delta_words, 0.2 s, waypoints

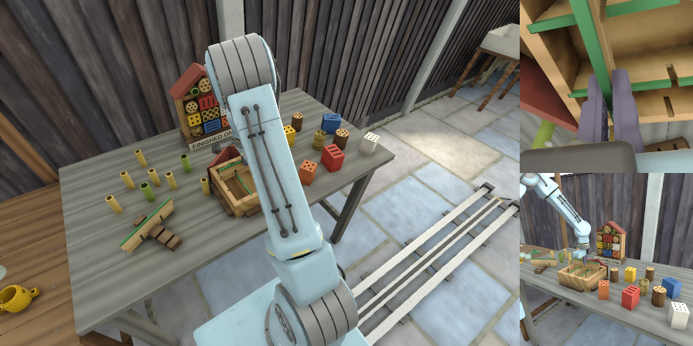R -54 611 614, -3 100 5, 53 6 -85, 5. Base. Camera 716, 0 74 67, 100 0 0

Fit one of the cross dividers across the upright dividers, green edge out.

R down 10 near 1 tipaway 3 tipleft 2 close 5 B500500500
